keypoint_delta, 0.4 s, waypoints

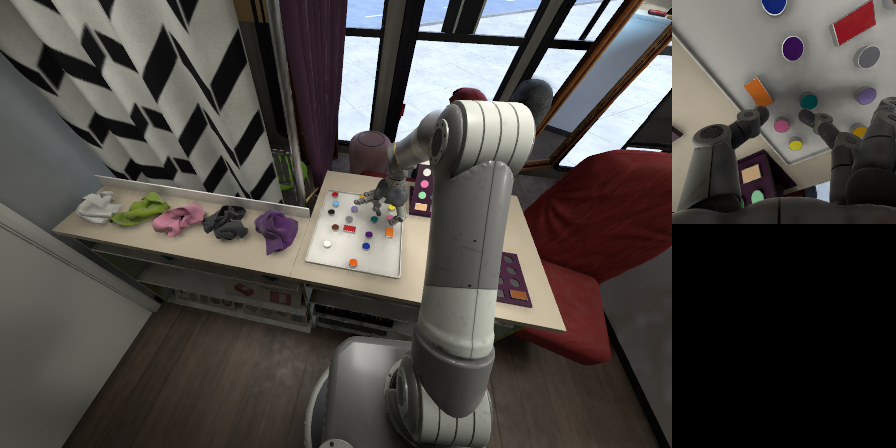R 191 705 601, -2 100 2, -72 -2 70, 40, tips 0 -33 176, 30 122 159, 0 30 178, -30 122 159. Base. Camera 772, 0 78 62, 100 0 0

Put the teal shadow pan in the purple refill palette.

R467512527497500503504500497t500500500i500503497m500500499r500503497
